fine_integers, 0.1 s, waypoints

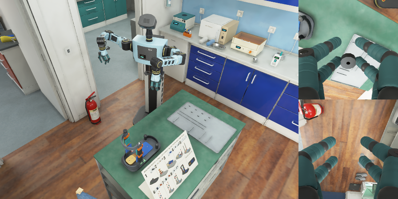R 253 -402 293, 0 0 -100, 26 97 0, 37, tips 19 -27 132, 19 27 131, -19 27 131, -19 -27 131. L 573 247 379, 0 0 -100, -100 -1 0, 20, tips 19 18 131, 19 -18 131, -19 -18 131, -19 19 131. Base. Camera 1686 613 1314, -69 -26 -67, -35 94 -1
25347,-40184,29273,4074,31147,31,3702,1857,-2660,13153,1857,2663,13088,-1857,2668,13124,-1857,-2675,13126,57260,24664,37871,22369,-22049,-50,2026,1853,1812,13105,1857,-1834,13106,-1857,-1849,13097,-1857,1896,13121,0,0,0

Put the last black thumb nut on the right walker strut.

25285,-40092,29322,4067,31116,29,3786,1854,-2663,13150,1857,2768,13139,-1857,2678,13119,-1857,-2683,13120,57220,24711,37901,22400,-22081,43,2069,1853,1867,13127,1857,-1863,13114,-1857,125,12294,-1857,-116,12313,1567,-771,102
